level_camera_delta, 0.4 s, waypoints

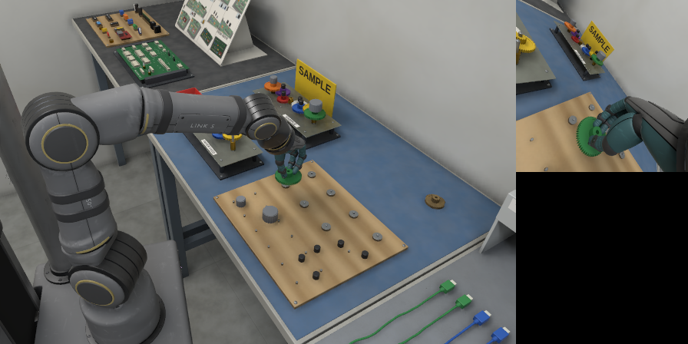R 73 585 711, 0 100 0, 71 0 70, 12, tips 13 27 104, 20 52 105, 6 51 105. Base. Camera 669, 1 64 77, 100 -1 0

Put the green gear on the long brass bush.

R409470600500500500488t500506498i500497500m500497499 B500500500
